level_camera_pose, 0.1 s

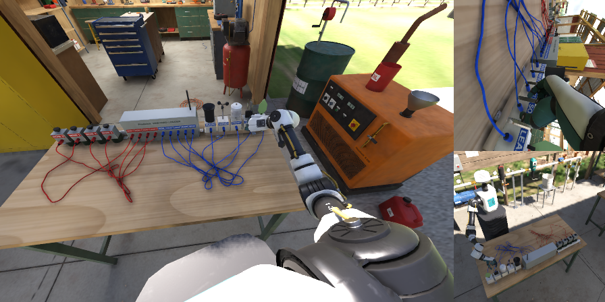R 135 543 639, -7 68 73, -99 0 -11, 22, tips 15 21 124, 15 73 125, 6 43 71, -10 41 64, -22 39 58. Base. Head -22 48. Camera 635, 0 75 66, 100 0 0
R534636410493568573401500489022t500500500i500500500m500500500r500500500l500500500 B500500500 E500500

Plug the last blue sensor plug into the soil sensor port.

R535629398492568573401500489028t500495500i500504500m500500502l501500502
